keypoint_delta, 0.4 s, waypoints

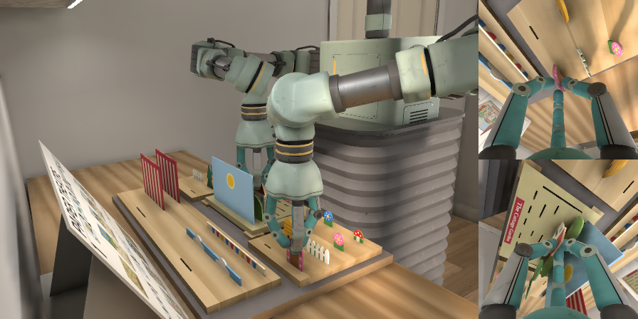R 27 302 823, 0 100 0, -86 0 -51, 0, tips 0 -9 146, 5 4 146, -6 4 146. L 79 326 591, -1 100 0, 86 0 50, 15, tips 0 15 147, 13 -8 147, -13 -7 146. Base. Camera 408, -1 28 96, 100 4 0

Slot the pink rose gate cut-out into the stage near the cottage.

R499507500509499505492499494t500516491i482489485m519488485 L500500500504500502496500497i500500500m501500499 B500500500
